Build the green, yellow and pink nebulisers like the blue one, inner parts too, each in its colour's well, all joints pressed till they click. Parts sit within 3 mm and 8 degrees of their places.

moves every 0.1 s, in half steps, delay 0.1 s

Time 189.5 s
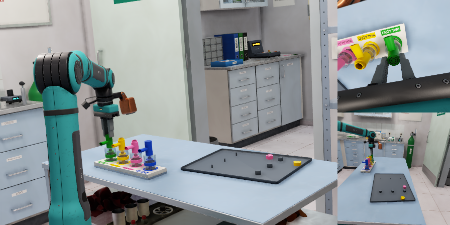C509 R431598720500600501429499571026

hold
hold
hold
hold
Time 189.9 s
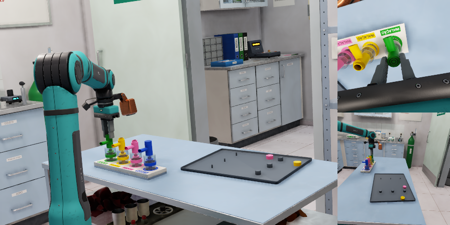C509 R431599720500600501429499571026

R500510497
R500498497
R500496497
R500496497500500500513
hold
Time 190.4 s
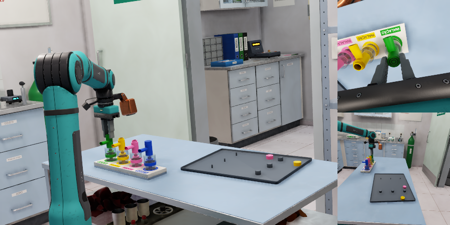C509 R432599721500600500429500571026

hold
hold
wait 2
R500488497
R500480497
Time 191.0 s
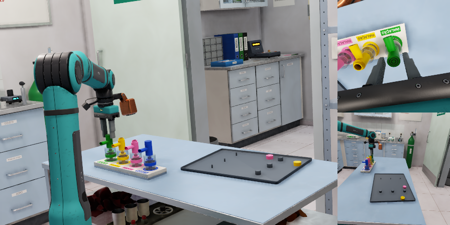C509 R431599720500600500429500571039

R500472497
R500472497
R500478497
hold
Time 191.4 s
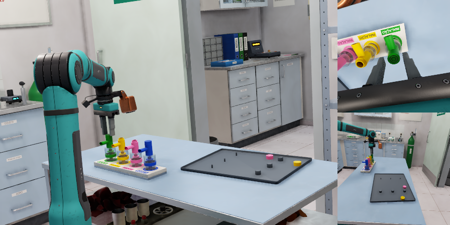C509 R431596720500600500429500571039

hold
hold
R500496497500500500473
hold
